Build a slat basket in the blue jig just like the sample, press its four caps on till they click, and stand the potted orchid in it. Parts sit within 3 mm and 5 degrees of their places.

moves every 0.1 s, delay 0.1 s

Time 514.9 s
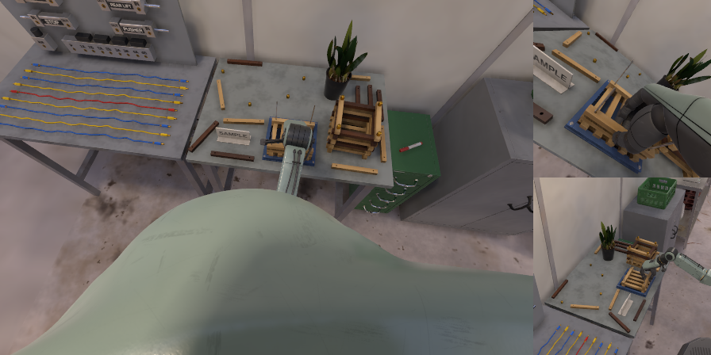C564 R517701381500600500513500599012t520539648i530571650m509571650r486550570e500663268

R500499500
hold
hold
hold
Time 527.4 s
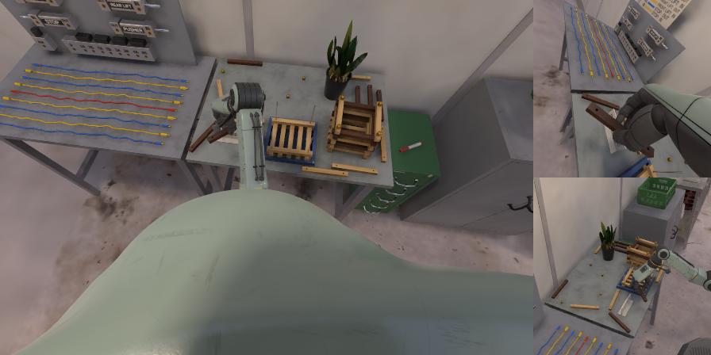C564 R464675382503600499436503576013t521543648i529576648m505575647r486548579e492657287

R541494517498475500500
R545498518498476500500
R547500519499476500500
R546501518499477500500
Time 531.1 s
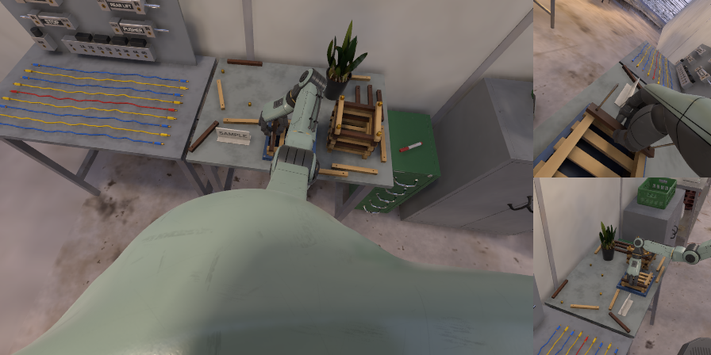C564 R504703398505600499400505508013t521543648i529576648m505575647r486548579e512632319

Rt501500500i500499500m500499500
Rt500499500i500501500m500501500
hold
Rt500500499i500501500m500501500
Rt500499500i500501500m500501500
Ri500502500m500502500
hold
Rt500499500
Rt499494500i501502501m501502502
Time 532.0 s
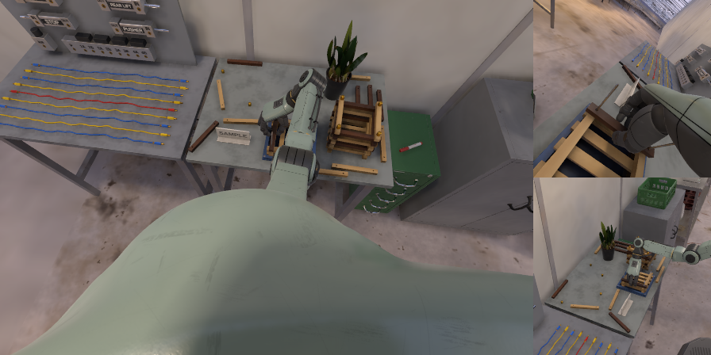C564 R504703398505600499400505508019t521540648i529579648m505578647r486548579e512632319

Rt499493500m502503502
Ri501502501m502502502
R500494500500504500500i501500500m502501501
R500483500500510500500i501499500m501499501
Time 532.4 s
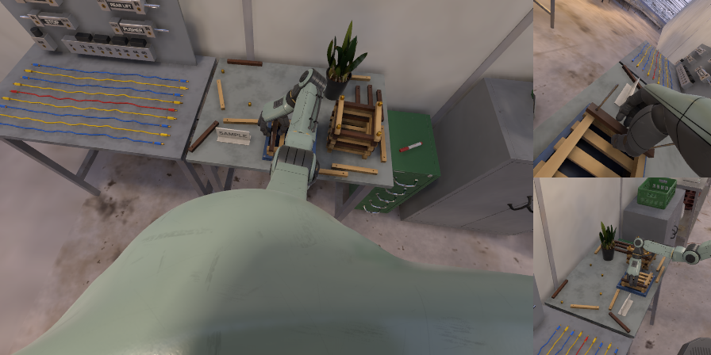C564 R504702398505600499401505509028t520534648i530581650m507581649r486548579e512632319

R500474500500516500500t500499500
R500468500500520500500
R500466499500522500500
R500464500500524500500
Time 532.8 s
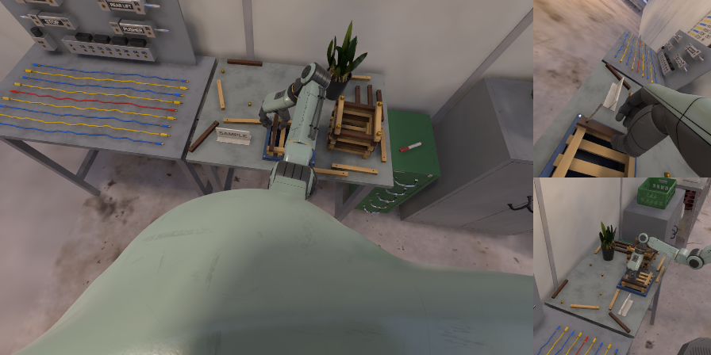C564 R504690399504600498406505534028t520533648i531580649m508580650r486548579e511639312

R502464500500526500500
R505468500500526500500
R509474501500526501500
R514482502500526500500
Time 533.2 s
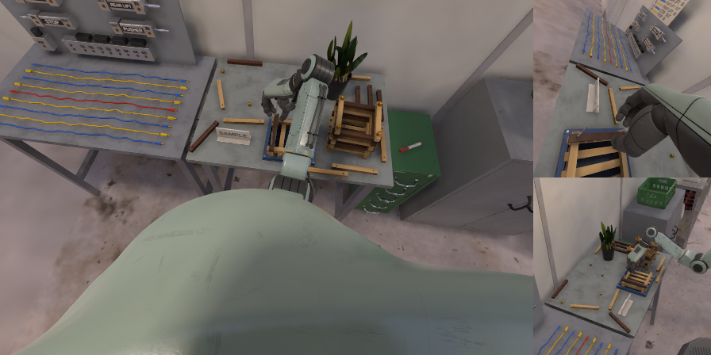C564 R505676398503600497426504567028t520533648i531580649m508580650r486548579e510645305

R518488501500525500500
R522494501500525500500
R525498502500526500500
R526501502500526499500
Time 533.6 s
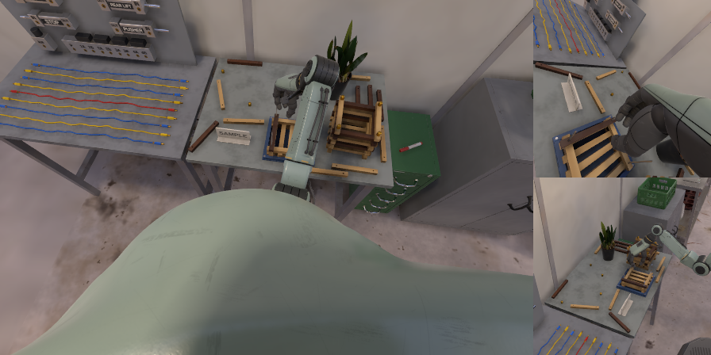C564 R514671399501600496458504591028t520533648i531580649m508580650r486548579e510648301

R525501502500525499500
R525500502500525499500
R526501501500526499500
R526501501500526499500
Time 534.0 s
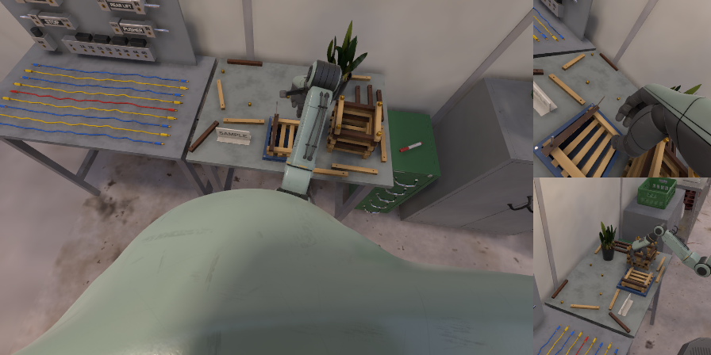C564 R525671400499600496496504600028t520533648i531580649m508580650r486548579e510649298

R526501502500525499500
R526501502500525499500
R525501502500526499500
R525501502500526499500
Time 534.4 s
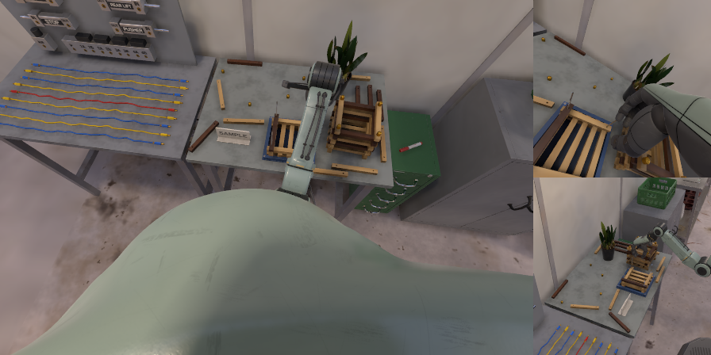C564 R535671401498600496530504595028t520533648i531580649m508580650r486548579e510650298

R526501502500525499500
R526501502500525499500
R525501501500526499500
R525501501499526499500
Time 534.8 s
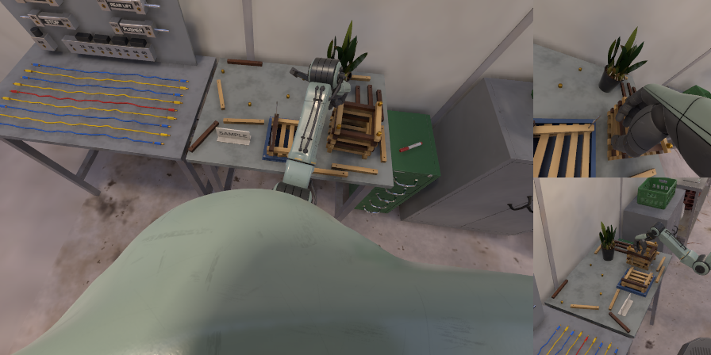C564 R548672402496600498569504573028t520533648i531580649m508580650r486548579e511647301

R525500502499525498500
R525501502499525499500
R524501502500524499500
R520500502500520499500
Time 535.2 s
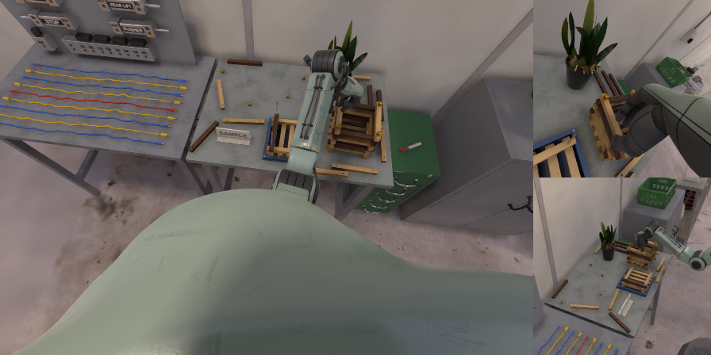C564 R558672403496600499589504545028t520533648i531580649m508580650r486548579e513642308

R514500500499514499500
hold
R501499500
R499500500500500500500
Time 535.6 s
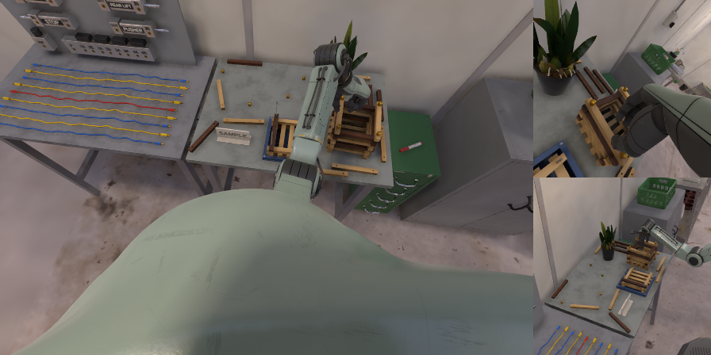C564 R565672403496600499597504525028t520533648i531580649m508580650r486548579e515638313

hold
hold
B501500499
B506500496
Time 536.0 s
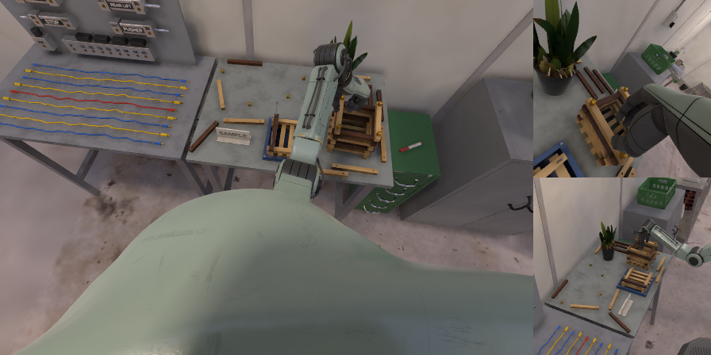C564 R564672403496600499597504525028t520533648i531580649m508580650r486548579e515638313

R500500500 B514500491
B524500485
B532499479
R501502503 B540499473
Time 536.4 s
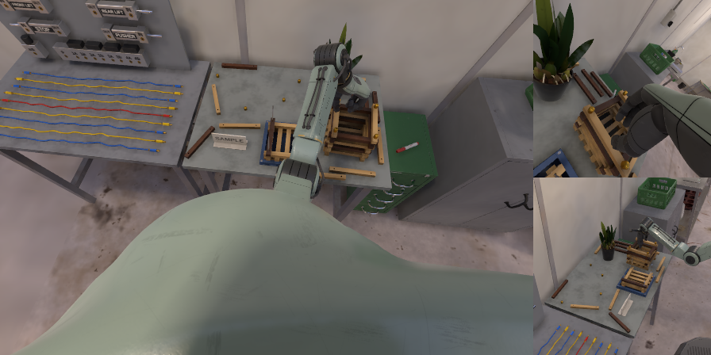C564 R564672404496600500597504525028t520533648i531580649m508580650r486548579e514638312

B546499471
B552499467
B556498463
B558498461
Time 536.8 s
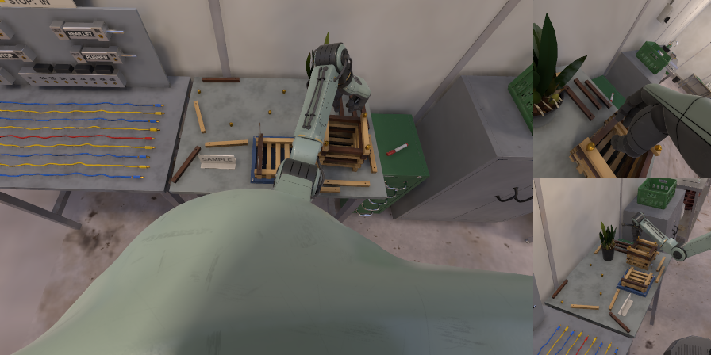C564 R565672403496600499597504525028t520533648i531580649m508580650r486548579e515638313

R501501500 B560498461
B560498461
B558498461
B555498463
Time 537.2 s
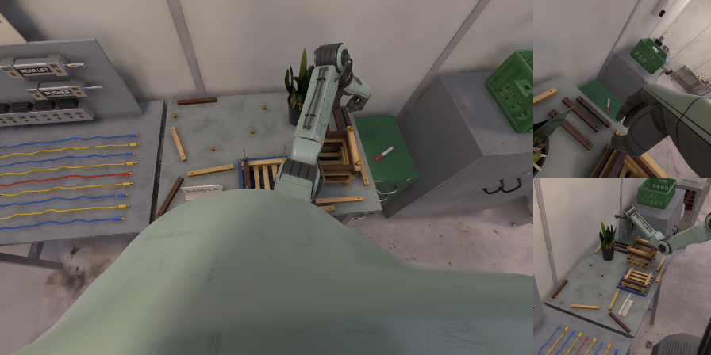C564 R565672403496600499597504525028t520533648i531580649m508580650r486548579e515638312

B551498467
B546499471
B539499475
R499499499 B531499479
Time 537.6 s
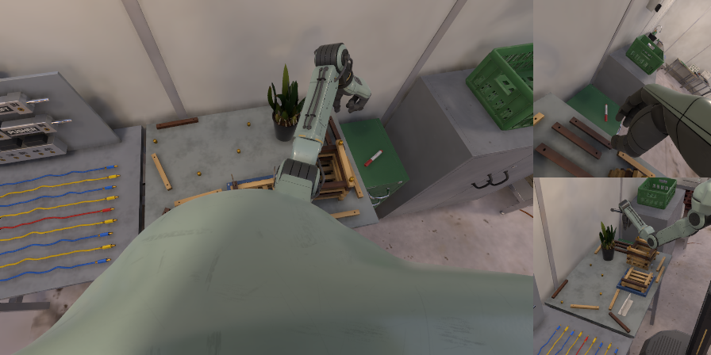C564 R565672403496600499597504525028t520533648i531580649m508580650r486548579e515638312

B523499485
R499498498 B514499492
hold
hold
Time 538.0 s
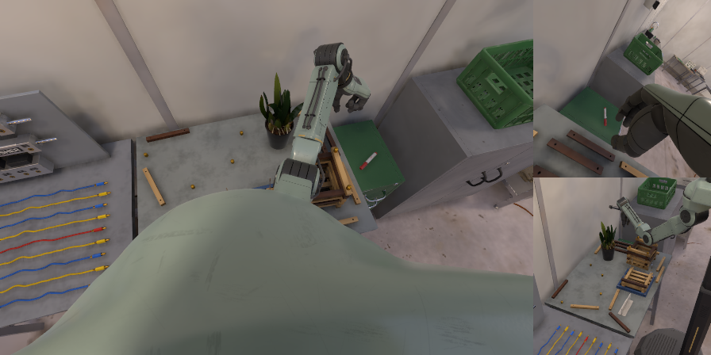C564 R565673403496600499597504525028t520533648i531580649m508580650r486548579e515638312

hold
hold
hold
hold
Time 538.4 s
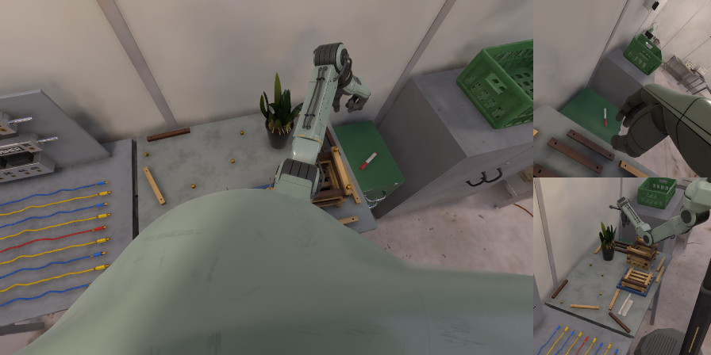C564 R564672403496600499597504525028t520533648i531580649m508580650r486548579e515638313

hold
hold
R500511499 B500500500
R499524499
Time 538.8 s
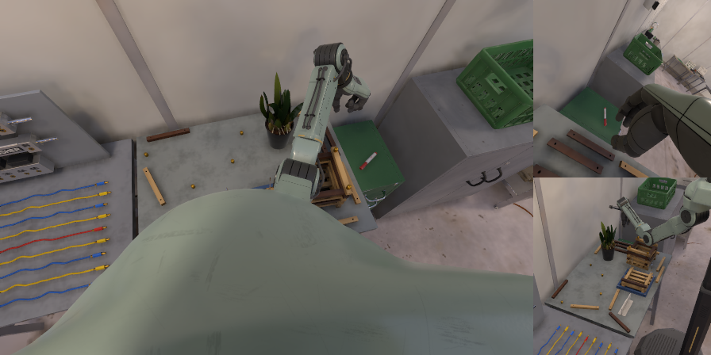C564 R565673403497600499597504525028t520533648i531580649m508580650r486548579e515638313

R499536498
R499541498
R499543497
R499542497
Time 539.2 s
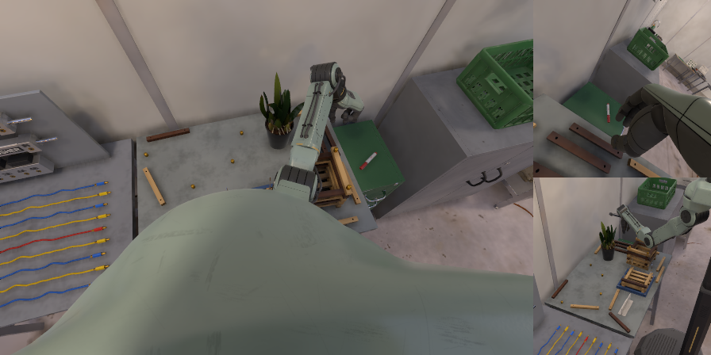C564 R564689402496600499597504525028t520533648i531580649m508580650r486548579e514641310

R499537498
R499531498
R499522499
R499514500
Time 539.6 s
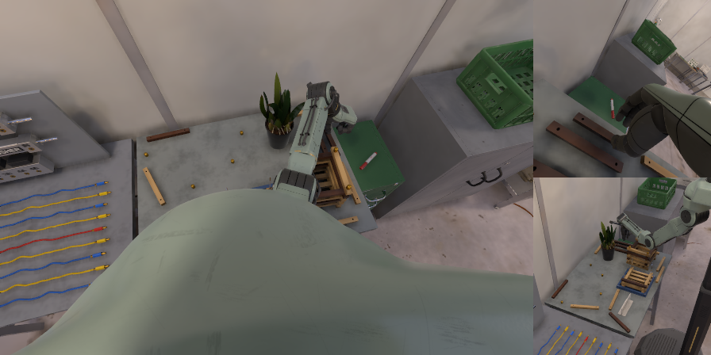C564 R564704401496600499597504525028t520533648i531580649m508580650r486548579e513642308

R499506500
hold
hold
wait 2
R500509505500498500500
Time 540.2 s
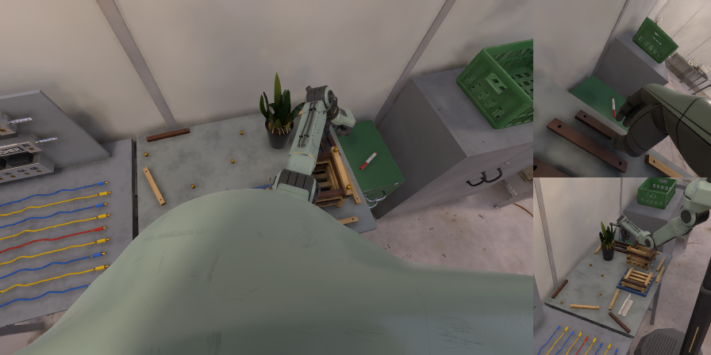C564 R564707401496600499597504525028t520533648i531580649m508580650r486548579e513642308

R500519509500497500500
R500522507
R500519504
R500511501
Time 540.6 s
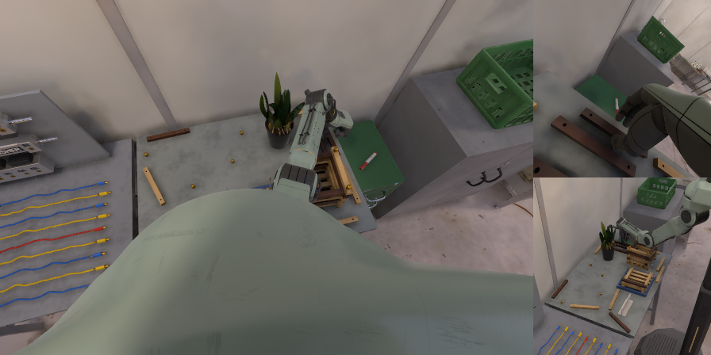C564 R564713404496600499596504527028t520533648i531580649m508580650r486548579e514640311

hold
hold
hold
Rt501507500i497496500m498496500
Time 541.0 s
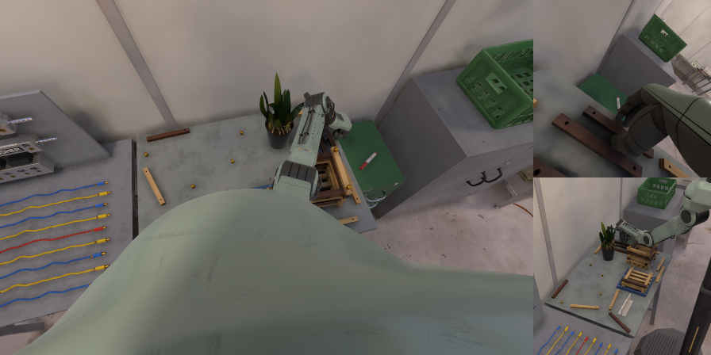C564 R564716404496600499596504527028t520533648i531580649m508580650r486548579e514639312

Rt501514498i498492498m498492497
Rt501514498i498492498m498492497
Rt502514497i499492498m499492497
Rt502517495i499492497m499492496
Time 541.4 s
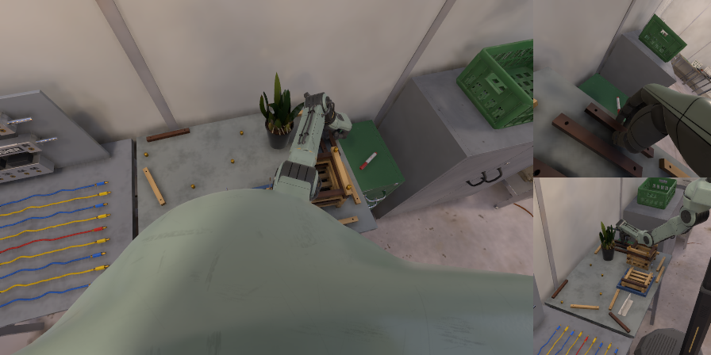C564 R564716404496600499596504527015t520541648i529575649m506575649r486548579e514639312

Rt501517494
Rt500518494m500492496
hold
hold
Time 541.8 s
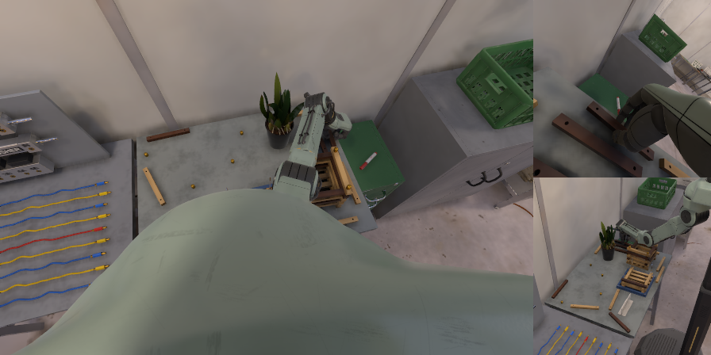C564 R564716404496600499596504527012t521543648i528575648m504573648r486548579e514639312

R500487500
R500472500
R500461500
R500454499
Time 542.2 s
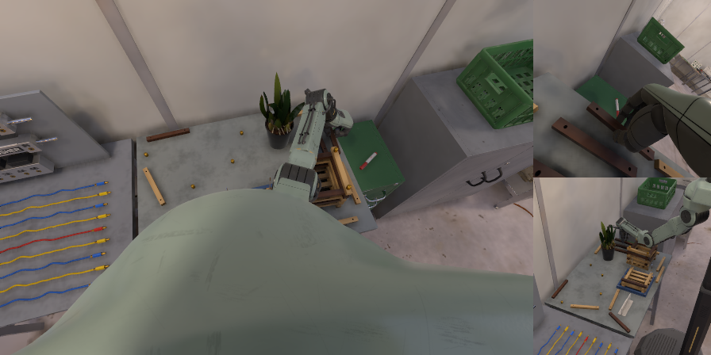C564 R564710404497600499596503527012t521542648i528575648m504573648r486548579e514640310

R500450498500501500500
R501451496499503501500
R503452490499509502500
R505454484500514502500
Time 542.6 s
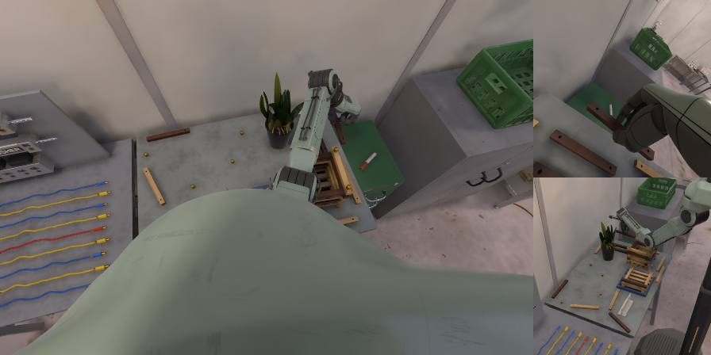C564 R564689403496600500597504525012t521543648i528575648m504573648r486548579e514641310

R506461478500519502500
R507470475500522503500
R507479478500519503500
R505486483499515502500
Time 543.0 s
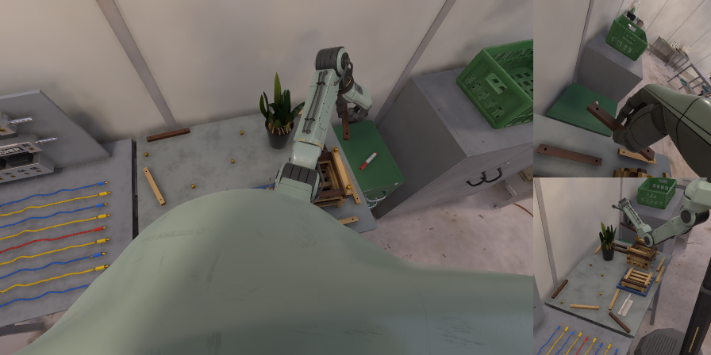C564 R566672395493600503600507499012t521543648i528575648m504573648r486548579e515639311

R502493491
R501498498499503501500
hold
R500500500499500500500
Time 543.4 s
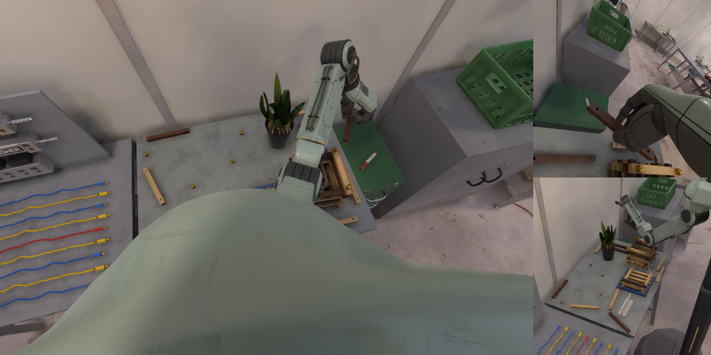C564 R567669390492600504599509486012t521543648i528575648m504573648r486548579e516638311

hold
B495500503
B487500508
B478500514
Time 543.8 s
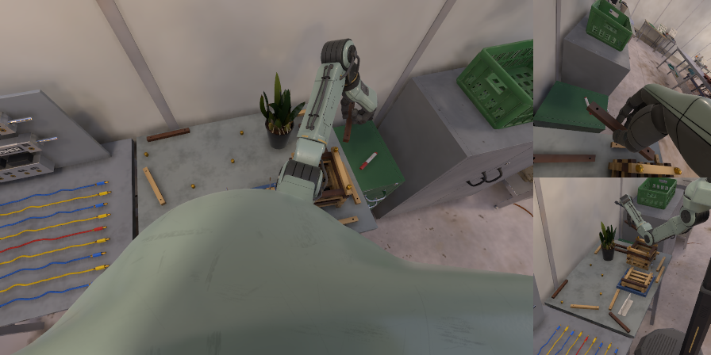C564 R567669390492600503598509485012t521543648i528575648m504573648r486548579e516638311

B470500519
B462499523
B456499528
R499499500 B450499531
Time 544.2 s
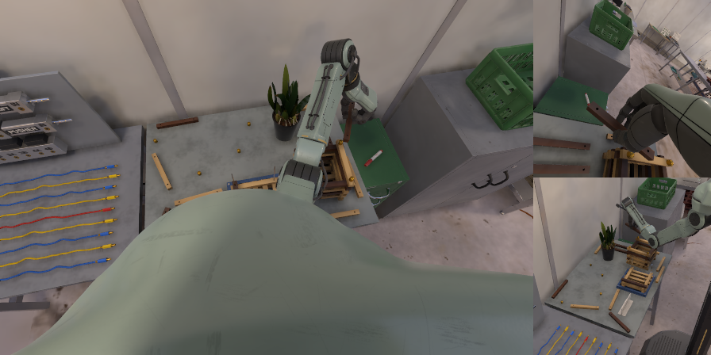C564 R568669390492600503598509485012t521543648i528575648m504573648r486548579e517638312

B445498535
B442498538
B440498537
B440498537
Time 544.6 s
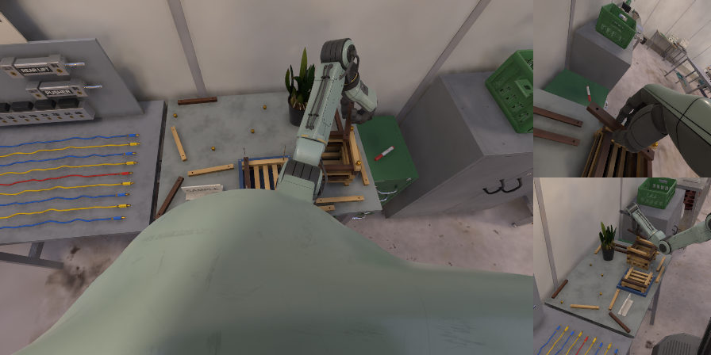C564 R567669390492600503598509485012t521543648i528575648m504573648r486548579e516638309

B441498538
B443498536
B447498534
B452498531
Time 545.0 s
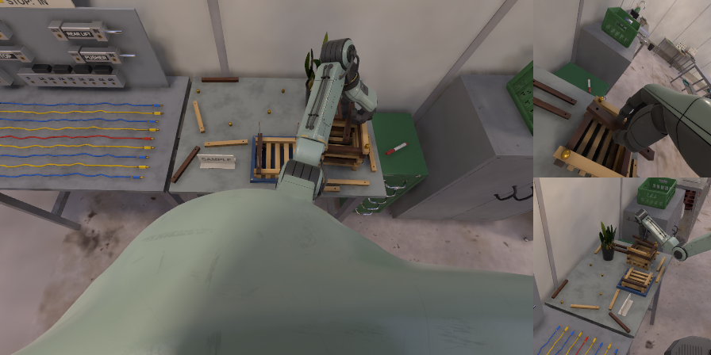C564 R567669390492600503598509485012t521543648i528575648m504573648r486548579e516638312

B458499526
B465499520
R501501501 B473499517
R501501501 B482500512
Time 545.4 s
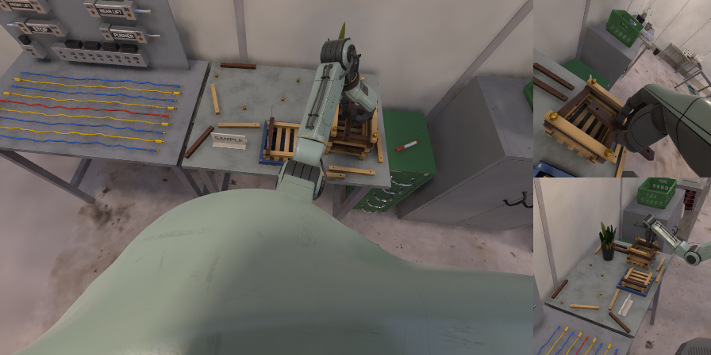C564 R567668391492600503598509485012t521543648i528575648m504573648r486548579e516638311

B491500505
hold
hold
hold
